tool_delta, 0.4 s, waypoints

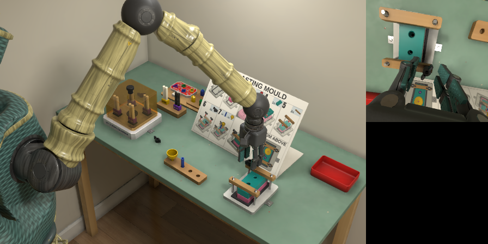R 238 1128 1268, 0 100 0, -66 0 75, 46. Base. Camera 1230, 0 60 80, 100 0 0

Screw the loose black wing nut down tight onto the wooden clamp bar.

R500500500500500389500 B500500500
